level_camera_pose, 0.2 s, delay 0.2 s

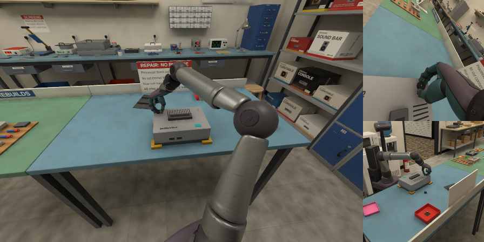R -121 378 586, 0 100 0, -93 0 36, 17, tips 15 29 124, 24 62 125, 6 61 125, -10 40 60, -21 39 54. Base. Head -24 37. Camera 1342, 0 61 80, 100 0 0
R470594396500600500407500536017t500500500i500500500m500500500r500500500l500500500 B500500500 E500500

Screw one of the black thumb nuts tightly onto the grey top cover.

R470594396500600500468500595002t503520494i499490497m499490496r500501497l500501498
